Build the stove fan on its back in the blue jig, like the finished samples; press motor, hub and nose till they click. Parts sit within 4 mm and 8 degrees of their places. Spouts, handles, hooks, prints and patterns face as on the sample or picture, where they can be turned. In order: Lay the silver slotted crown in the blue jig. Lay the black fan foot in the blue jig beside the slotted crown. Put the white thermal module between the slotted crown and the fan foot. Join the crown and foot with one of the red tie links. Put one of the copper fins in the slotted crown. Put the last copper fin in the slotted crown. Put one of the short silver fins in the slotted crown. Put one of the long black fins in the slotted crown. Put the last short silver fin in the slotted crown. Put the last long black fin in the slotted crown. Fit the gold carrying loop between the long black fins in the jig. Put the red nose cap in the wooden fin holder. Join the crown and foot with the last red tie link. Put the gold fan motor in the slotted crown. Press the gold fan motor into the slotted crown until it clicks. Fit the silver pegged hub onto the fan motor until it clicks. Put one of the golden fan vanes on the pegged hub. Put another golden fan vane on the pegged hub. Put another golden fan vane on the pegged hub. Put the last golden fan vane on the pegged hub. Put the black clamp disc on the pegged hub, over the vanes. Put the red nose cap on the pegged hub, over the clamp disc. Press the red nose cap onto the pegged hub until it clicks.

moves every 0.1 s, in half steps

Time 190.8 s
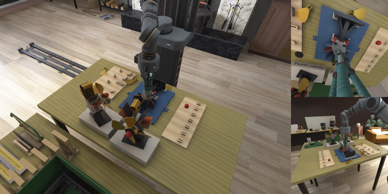C546 R503661418500600500588500548006e505571475

R500508500498500499500
hold
hold
hold
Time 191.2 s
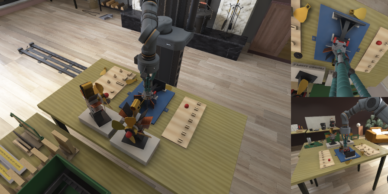C546 R503662418500600499588500548006e505571475

hold
R498502499
R500504500
hold
hold
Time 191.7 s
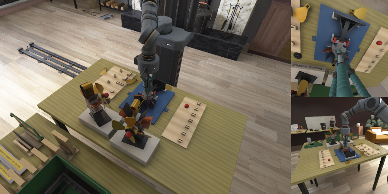C546 R503662418500600499588500548006e505572475

hold
R500508500
R500516500
R500520500
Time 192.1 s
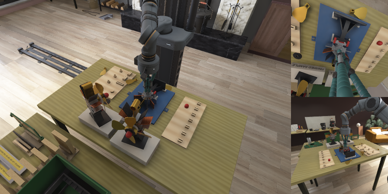C546 R503663418500600499588500548006e505572475

R500528500
R500534500
R500540500
R500542500
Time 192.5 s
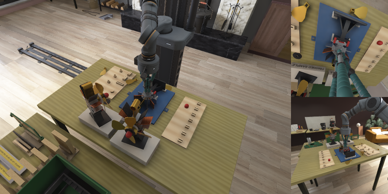C546 R503663418500600498588501548006e504572475

hold
hold
R500530500
R500516500
R500508500
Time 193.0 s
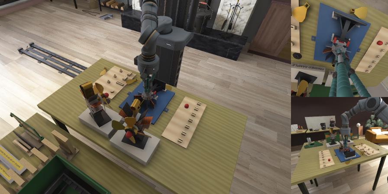C546 R503663418500600499588500548006e505572475

R500500500
R500496500
R500492500
hold
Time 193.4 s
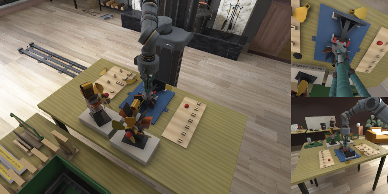C546 R503663418500600499588500548006e505572475

hold
hold
hold
R499502502
R499504502500500500510
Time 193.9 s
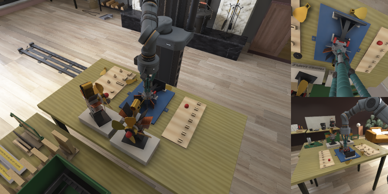C546 R503663418500600499588500548006e505572475

R500502500500500500508
hold
hold
hold
hold
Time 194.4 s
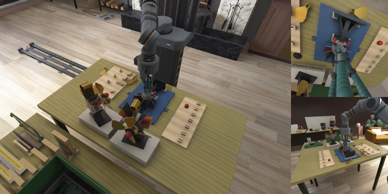C546 R503663418500600499588500548015e505572475

R499472504500496500500
R495446511502488501500
R483448525502466501500
R473464535504444501500
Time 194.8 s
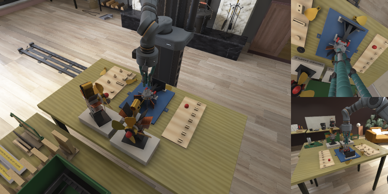C546 R501654422500600500577500564014e504568478

R467480543504434501500
R468490546504432501539
R468494546504432501500
R469496544506434502500e478492531
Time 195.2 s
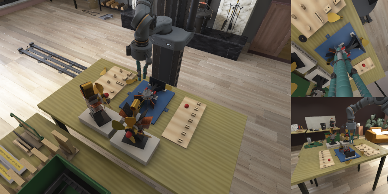C546 R494651431498600502536499593024e500564486

R469498544506432502500e479494529
R468500546506432499500
R469500544506434499500
R467500543506434499500
